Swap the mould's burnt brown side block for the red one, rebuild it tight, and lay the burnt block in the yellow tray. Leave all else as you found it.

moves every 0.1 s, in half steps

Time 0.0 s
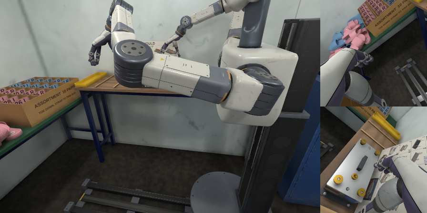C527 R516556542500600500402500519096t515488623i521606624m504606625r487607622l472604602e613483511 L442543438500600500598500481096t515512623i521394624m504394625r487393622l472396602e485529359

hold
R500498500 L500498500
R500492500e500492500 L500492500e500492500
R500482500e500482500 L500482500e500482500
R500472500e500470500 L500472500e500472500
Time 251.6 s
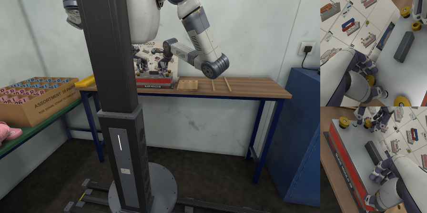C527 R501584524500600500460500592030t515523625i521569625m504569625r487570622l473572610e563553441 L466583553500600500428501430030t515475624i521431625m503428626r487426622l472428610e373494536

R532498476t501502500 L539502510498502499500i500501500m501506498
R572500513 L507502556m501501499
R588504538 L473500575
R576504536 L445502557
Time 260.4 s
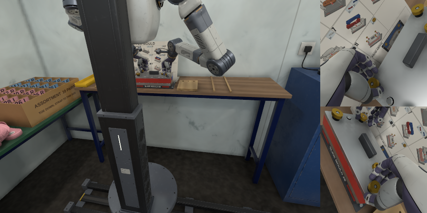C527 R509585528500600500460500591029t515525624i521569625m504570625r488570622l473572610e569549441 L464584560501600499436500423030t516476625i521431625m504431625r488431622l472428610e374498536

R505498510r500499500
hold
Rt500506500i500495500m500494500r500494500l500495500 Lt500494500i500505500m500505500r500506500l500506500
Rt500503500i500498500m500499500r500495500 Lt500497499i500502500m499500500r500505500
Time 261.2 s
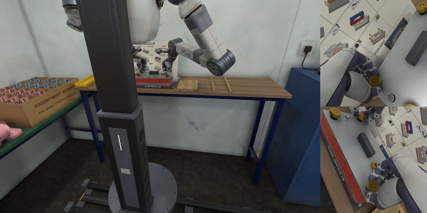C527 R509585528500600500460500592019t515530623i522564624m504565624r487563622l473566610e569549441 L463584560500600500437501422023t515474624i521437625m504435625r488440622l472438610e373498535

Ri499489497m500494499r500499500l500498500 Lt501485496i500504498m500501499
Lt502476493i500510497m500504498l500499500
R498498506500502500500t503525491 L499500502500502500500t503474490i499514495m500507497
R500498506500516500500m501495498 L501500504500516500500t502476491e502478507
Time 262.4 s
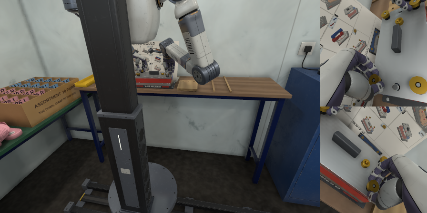C527 R509584528500600500512500599018t510531623i522564624m504565624r487562622l473564610e552558437 L463584559501600500406500466016t521468624i521437625m504437624r488440622l472439609e380481541

R501498504500534500500 L502500505503530499500
R501498504500528500500 L501500504502526501500t492477491
R499498504500518500500t513525491 L500500506499518502500
L500500506499508502500
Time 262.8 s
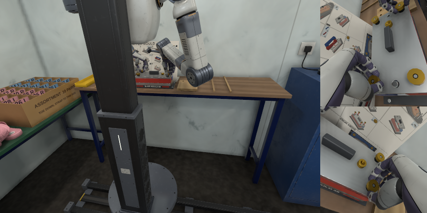C527 R509584528500600500527500596018t510531623i522564624m504565625r487562622l473564610e545560437 L463584558500600499402500481013t520467624i521441624m504436625r488440622l472439609e390472544

Lt491478491i499509497m501509497
Rt514524491i498487496 L498500510
R498500506
hold
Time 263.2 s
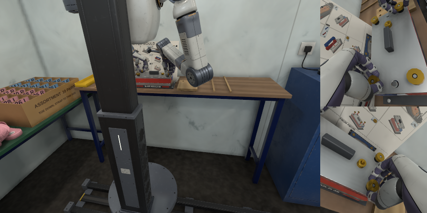C527 R509584528500600500527500596019t512531623i521565625m504565625r487562622l473564610e545560437 L463584558500600499402500481013t519467623i521441624m505436625r488440622l472439609e390472544

L499502502500500500500
Lt491478491m500510496
hold
Lt493479491i500506497
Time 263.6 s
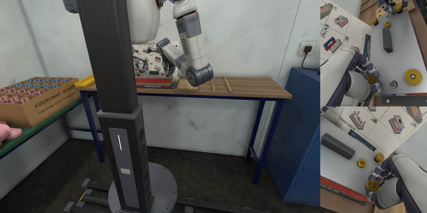C527 R509584528500600500527500596019t512531623i521565625m504565625r487562622l473564610e545560437 L463584557500600499402500481012t517466623i521443624m504435625r488440622l472439609e389472544

Rt514525491
Lt496488496i500503499m500506498
Lt500499500i500500501m500501500
Lt500502500i500498501m500498500r500498500l500498500
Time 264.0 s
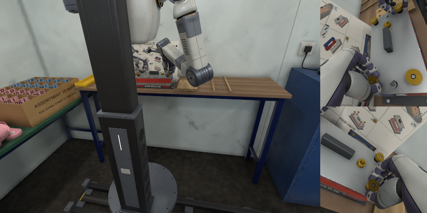C527 R509584528500600500527500596019t516531624i521565625m504565625r487562622l473564610e545560437 L463584558501600499402500481014t518468624i521443624m504434626r488440622l472439609e389472543

L499502508t500504500i500496500m500496500r500495500l500495500
Rt502520493i499485496m500491497r500497500l500497500 Lt498508500i500490500m500492500r500488500l499487500
Rt497519493 Lt497510500i499487501m500494500l500489500
Rt490513494i500488496m501494498 Lt496509500i499487501m500498500
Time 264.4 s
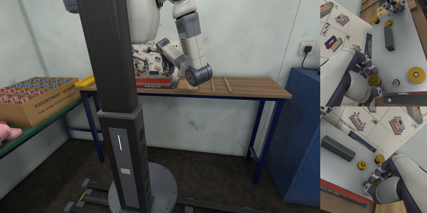C527 R509585529500600500528500596002t528544620i520560624m503562624r487560622l473561610e544561437 L463585559500600499402500481033t516477624i521430625m504427625r488429622l472427609e390472544

Rt490514494i500488496m501494498r500498500l500498500 Lt498504501i500495501
Rr500498500 L503498499500498500500t499500501
Rt491514494m501493498 L501498503500490500500
Ri500487496m501492498l500499500 L502498505500482500500i500501500
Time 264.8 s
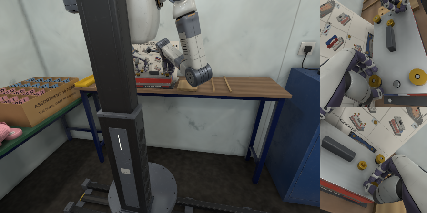C527 R508584529500600500528500596002t528545620i520560624m503562625r487558622l473560610e544561437 L463584559500600499403500477036t515479625i521428625m504428625r488428622l472426609e389473543

L499500502500474500500
Rt491515493i500487495r500499500l500499500 L500498500500470500500
L498500499502466501500
L500498500502464501500
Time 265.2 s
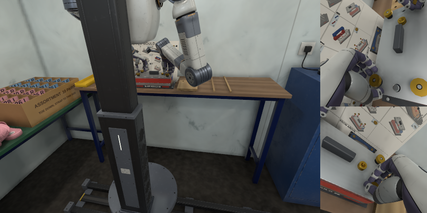C527 R508584529500600500528500596001t527545620i520559624m503562625r487557622l473559610e544561437 L463584560500600500410500457035t515478625i521428625m504428625r488428622l472426609e378483540

R506500496 L500500500500464500500
R506500496 L503498499500466500500
L503498499500468500500
L503498499502472501500
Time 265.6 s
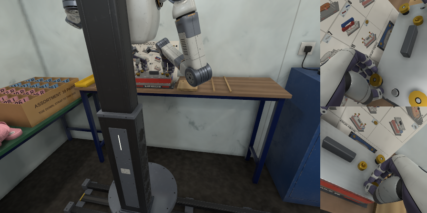C527 R508584529500600500528500596001t527545620i521559624m503563625r488557622l473559610e544561437 L462584560500600499422500437035t515478625i521428625m504428625r488428622l472426609e372494536

L503500499502478501500
L496500505500486500500t500496499i500501500m500501500r500502500l500502500
L479500522t501488497i500505499m500503499
L469500527500498500500t501496499i500502500m500501500
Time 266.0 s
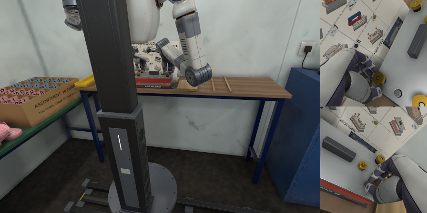C527 R508584529500600500528500596001t527545620i521559624m503563625r488557622l473559610e544561437 L460584563500600500428500431026t515471623i521431625m504430625r488430622l472427609e371496534

L468500512t501490498i500505499m500503499
L490498481t500505501i500500501m500501500e488496493
L520498452
L546498438
